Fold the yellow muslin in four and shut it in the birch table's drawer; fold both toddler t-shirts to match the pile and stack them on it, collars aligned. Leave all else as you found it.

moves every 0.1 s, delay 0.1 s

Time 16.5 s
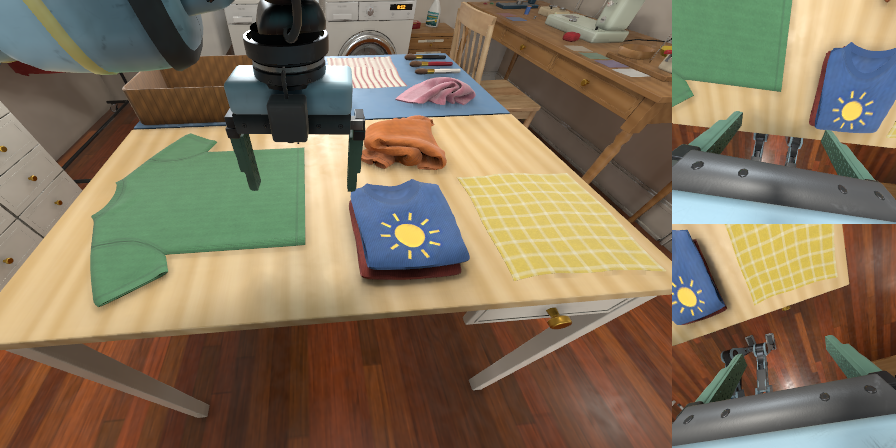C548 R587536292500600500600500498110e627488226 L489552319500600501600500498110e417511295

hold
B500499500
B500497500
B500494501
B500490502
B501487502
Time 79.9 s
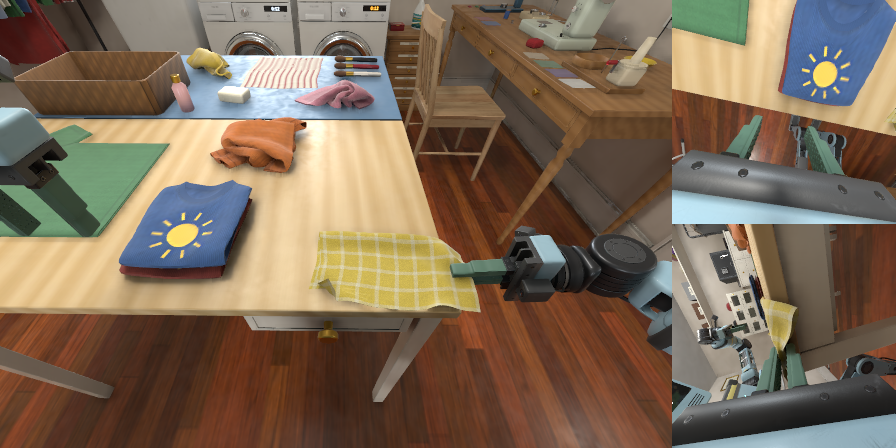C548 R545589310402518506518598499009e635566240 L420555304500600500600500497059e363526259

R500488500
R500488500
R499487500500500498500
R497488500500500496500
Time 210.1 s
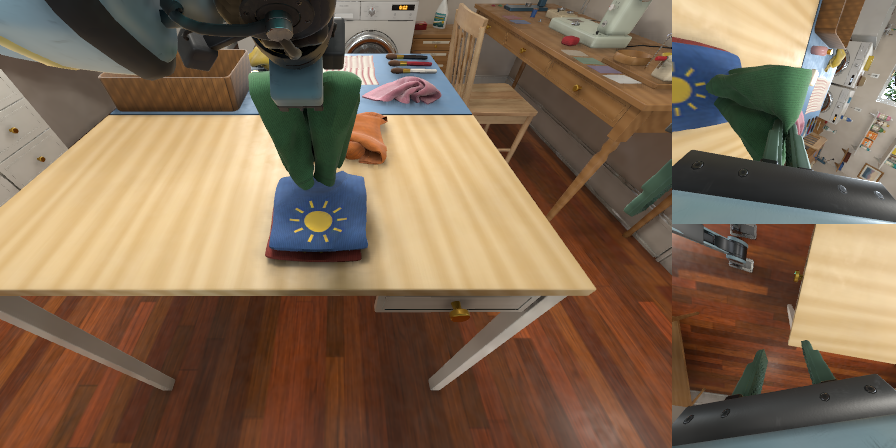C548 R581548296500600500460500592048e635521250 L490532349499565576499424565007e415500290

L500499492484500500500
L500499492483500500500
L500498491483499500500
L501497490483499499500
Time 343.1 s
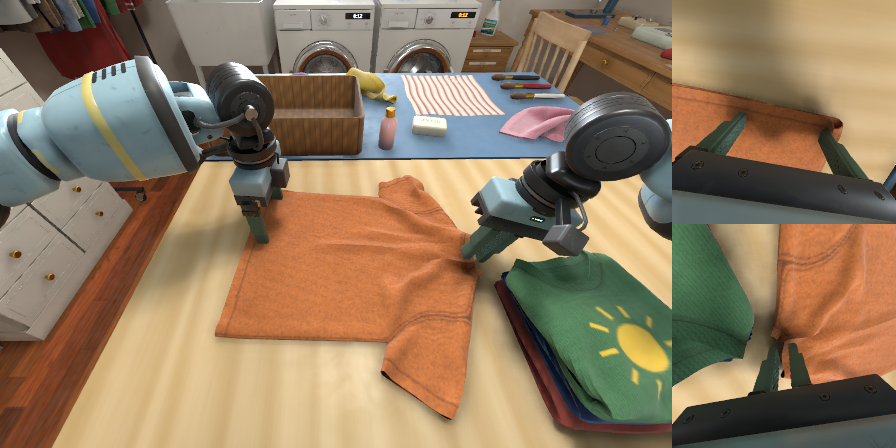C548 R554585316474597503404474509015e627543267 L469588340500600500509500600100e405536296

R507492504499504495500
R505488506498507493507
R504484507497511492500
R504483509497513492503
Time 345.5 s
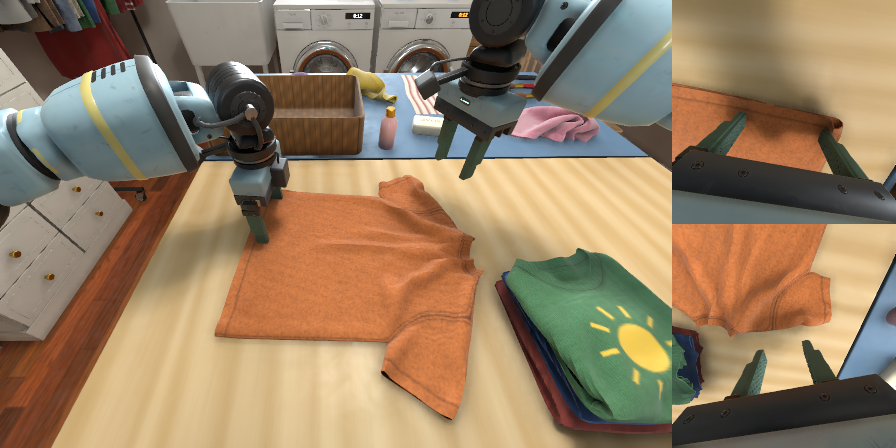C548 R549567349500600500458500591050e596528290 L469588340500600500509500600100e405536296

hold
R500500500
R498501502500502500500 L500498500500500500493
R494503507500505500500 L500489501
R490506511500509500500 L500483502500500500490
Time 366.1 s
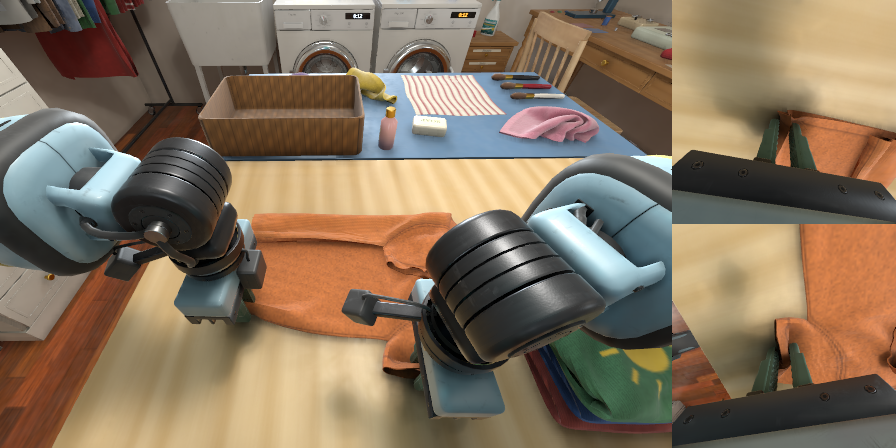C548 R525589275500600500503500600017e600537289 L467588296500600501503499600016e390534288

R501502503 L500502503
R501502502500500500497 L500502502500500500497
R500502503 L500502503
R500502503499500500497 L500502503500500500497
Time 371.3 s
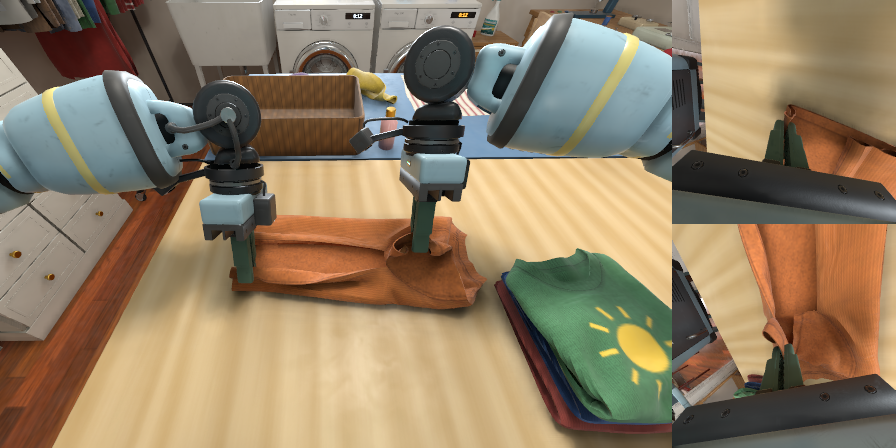C548 R528574312498588452503548587003e590530293 L467583305498588452503548588004e401537294

R500514519494500500500e482503506 L500504504494500500500e507499503
R500512516494500501500e484507505 L500504503495500500500e508495504
R500509512496500501500e487503504 L500502503496500500500e505494502
R501506506498500500500e493501502 L500502502
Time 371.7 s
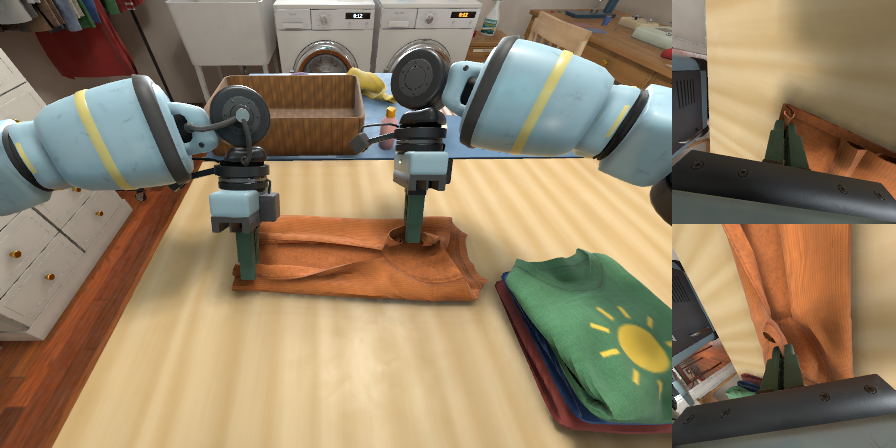C548 R528579319498582443503557582003e583531296 L467584307498584445503555584004e403536295

Re497499501
hold
hold
hold
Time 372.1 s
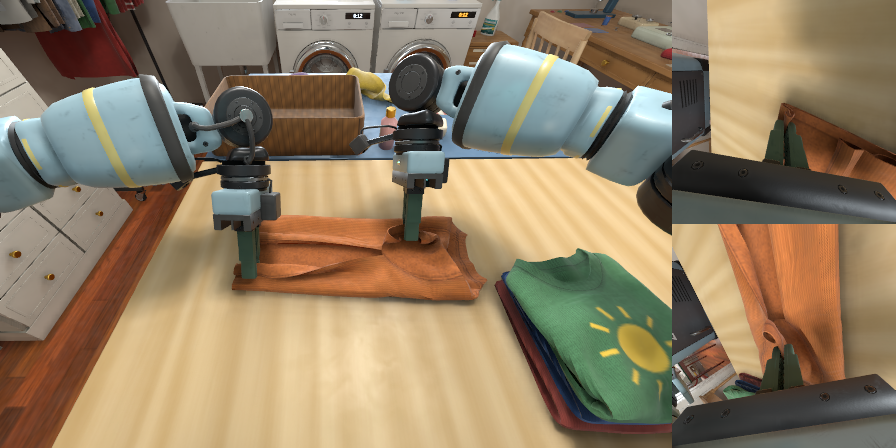C548 R528580320498582443503557582003e582531296 L467584307498583444503556583004e404536295

R500503502 L500500500501500500500
R500505503501500500500
R500505503502500500500 L500500501502500500500
R500504502503500500510 L500501501503500500510
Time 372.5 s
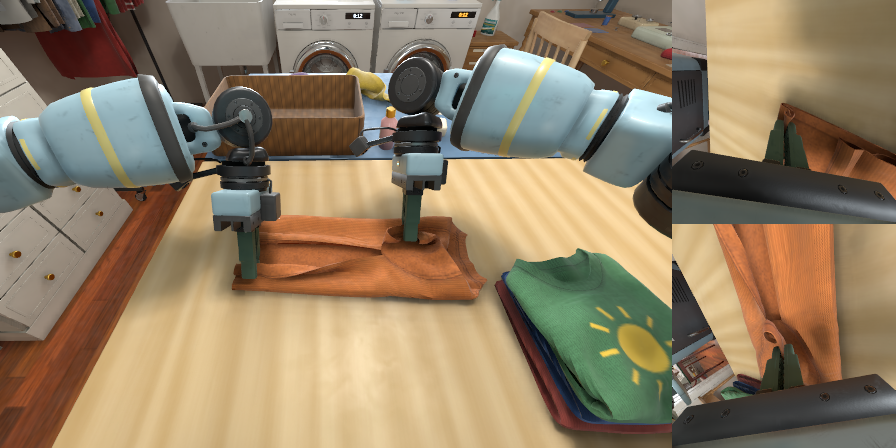C548 R528582321498583444503556583003e582532296 L467585307498584446503554584004e403536295

R500503502504500499506 L500500501504500500505
R500502501506500500511 L500500501505500500507
R500501501507500500500 L500500501507500500500
R500501502508500500508 L500500501508500500509
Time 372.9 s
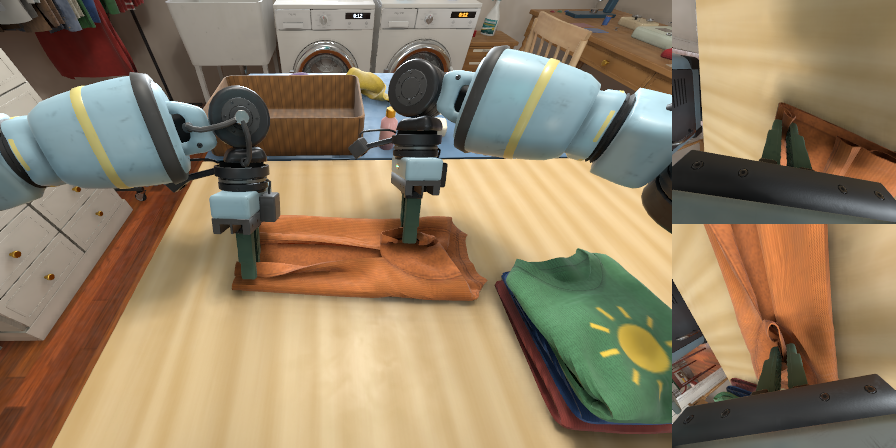C548 R528583322498587451503549587016e584531295 L467585307498588453503547588016e402535294

R500501507510500500500 L500500506509500499500
R501501512512500500500 L500501511511500499500
R501501518513500499500 L500501516512501500500
R501501521514500499500e502490498 L501501519513500500500
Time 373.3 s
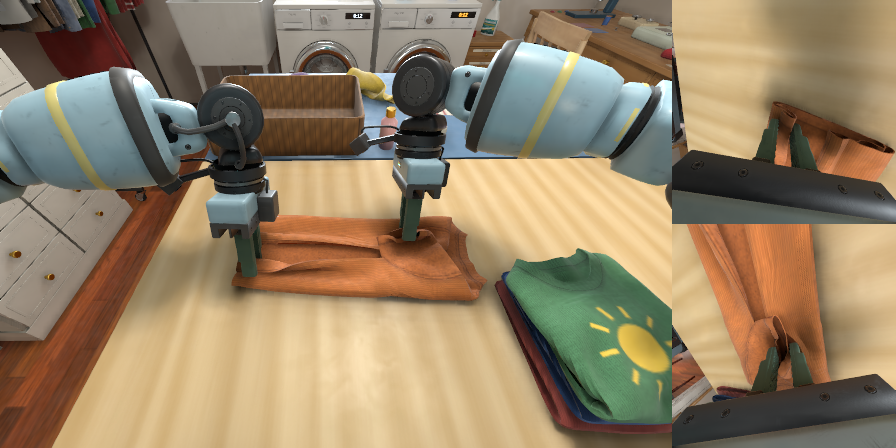C548 R528584327499594466504534594017e586529294 L467585312498594467504533594017e400533294

R500501520514500500500 L501501518513500499500
R500499516513500500509 L500500515513500499509
R500492510512500500500 L500494511512500500500
R501484506511500500507 L500487507510500500508
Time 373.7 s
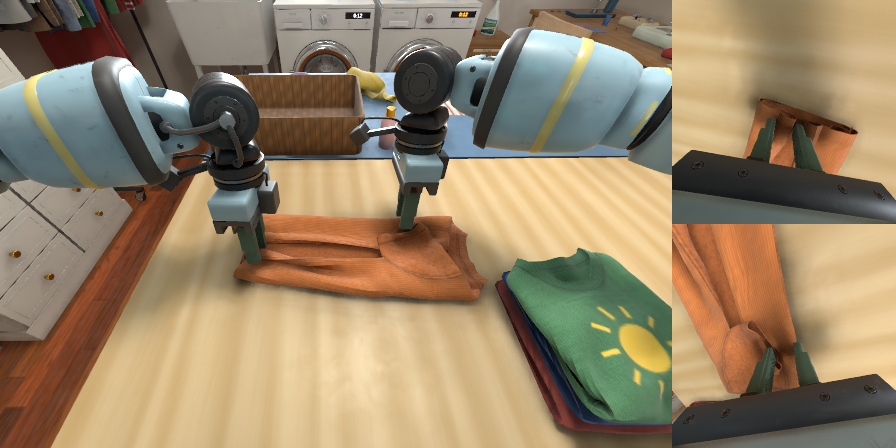C548 R528582333499599485504515599026e588525293 L467584318499599485504515599026e398530293

R501476504509500500500 L501477505509500500500
R500470503508500499507 L501472504508500500507e497481496
R500471503507500499500 L500473503507500499500
R500476502505500500500 L500479502505500499500
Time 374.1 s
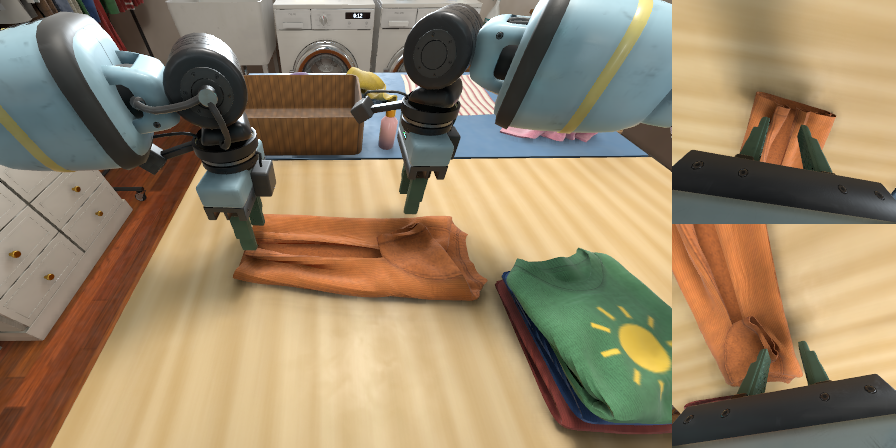C548 R529571335500600498504502600040e590518291 L468574320500600497504503600040e397524291

R500487501503500500500 L500488502503500500500
L500496501
hold
hold
B500500501
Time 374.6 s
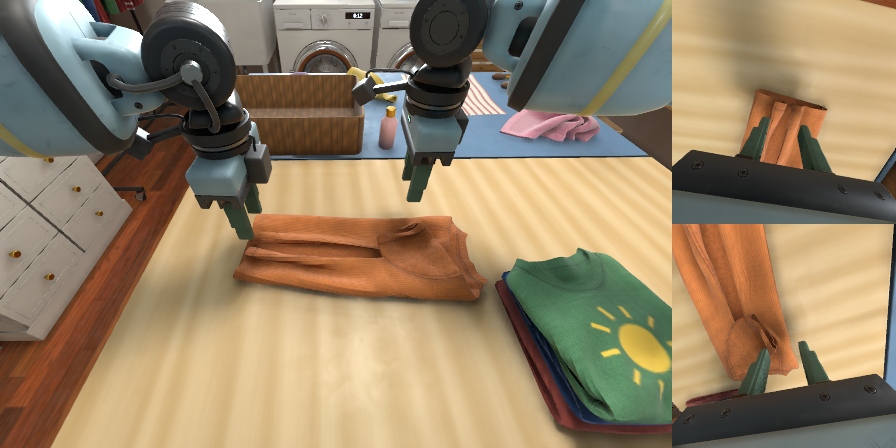C548 R529567335500600500504500600040e591517290 L467570320500600500504500600040e397522290

B502503508
B505508516
B507509519
B504506511
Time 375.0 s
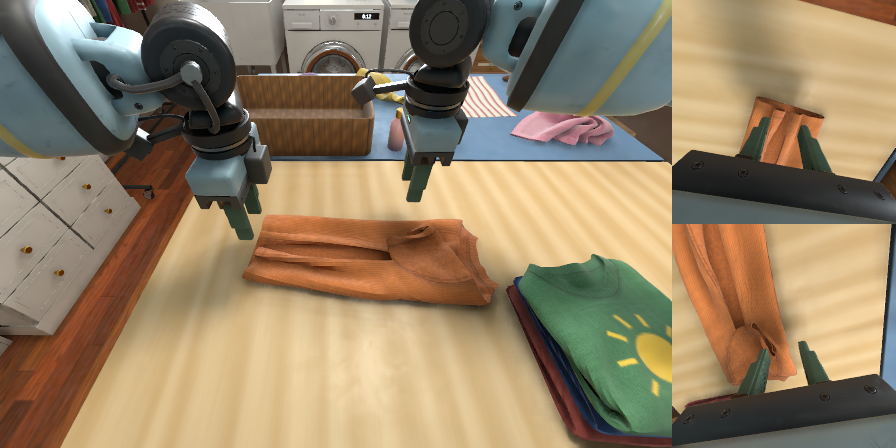C548 R529568335500600500504500600040e591517290 L468571320500600500504500600040e397522290

hold
hold
hold
hold
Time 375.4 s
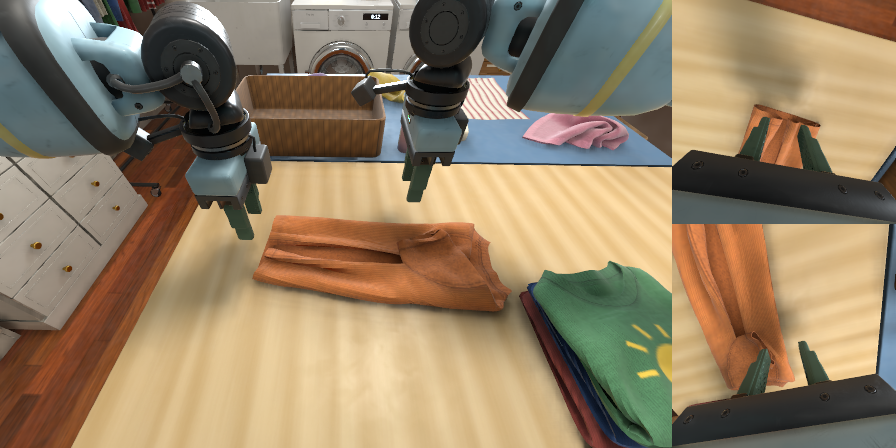C548 R529567335500600500504500600040e590517291 L467570320500600500504500600040e396522291

hold
hold
hold
R498500500500497500500 L500501499500504500500
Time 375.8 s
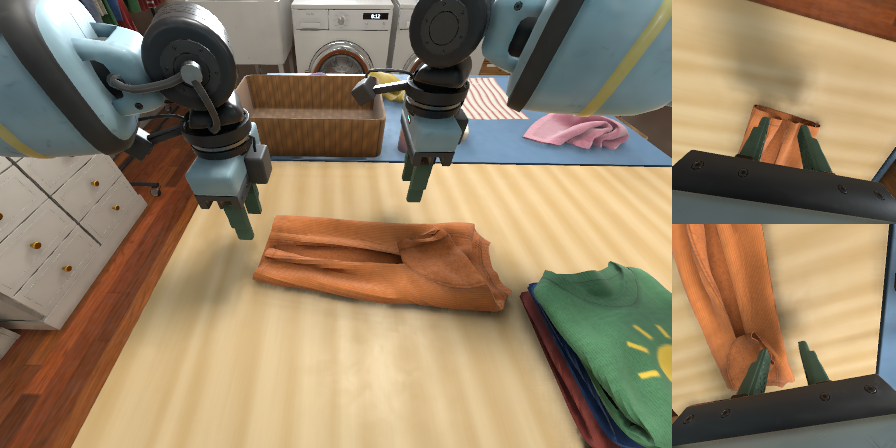C548 R529568335500600500504500600040e591517290 L467570320500600500504500600040e397522291

R495500501500494501500 L501501498500507501500
R494500501501493501500 L501501498500509501500
R495501501501492501500 L501501497501511501500
R494501501501491502500 L501502497501513501500
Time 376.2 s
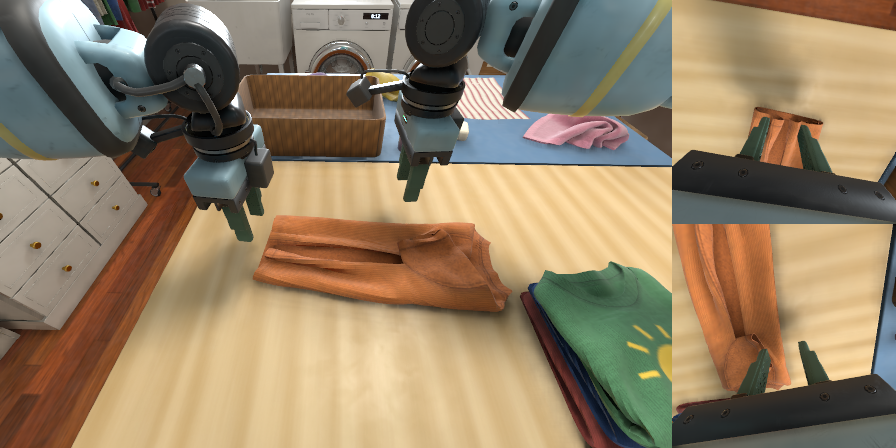C548 R527567336499600501495499600040e590517291 L468571320499600500515500599040e397522291

R493500501501491502500 L501501497500513501500
R493500501501490502500 L502501497500514501500
R492500501502490502503 L502502496500515501500
R492501501502489502500 L502502496501516501500
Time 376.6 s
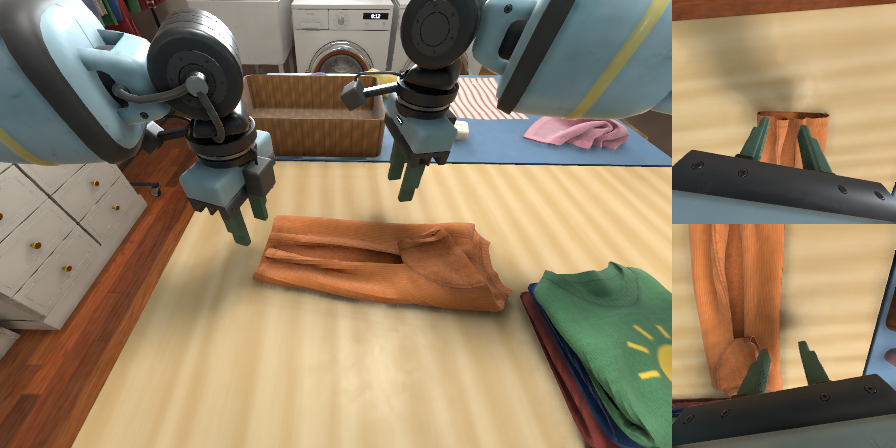C548 R524568336496600502481497598040e589518291 L468571318498600501535499594040e397523291

R491500501501488502500 L502501496501517501503
R491500501501488502500 L502501496500518501500
R491500501502488502500e495499502 L502502495500519501500
R490501501502487502500 L502502495501519501500e500499500
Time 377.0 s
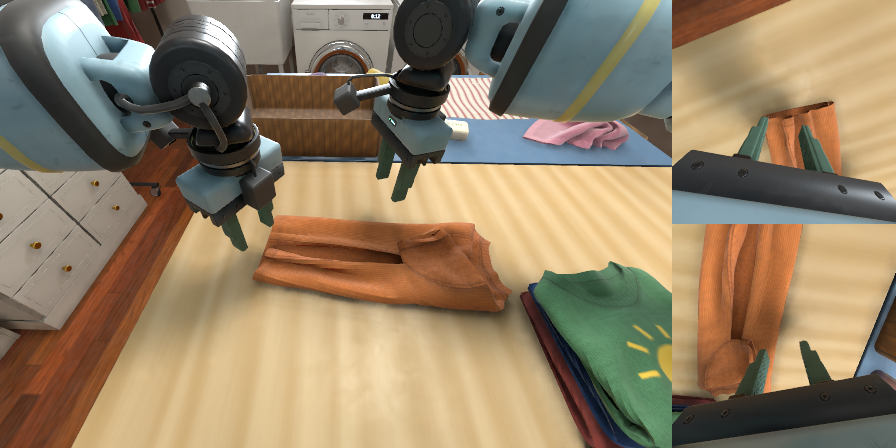C548 R520568336492600504462493592043e588519292 L469572316496600503561500579043e398524291

R490500501501487502500 L502502495501518501500e501497500
R490500501501487502500 L502502496501518501500
R489501501501487501500 L502502496500519502500
R488501501501487501500 L502502496500519502500
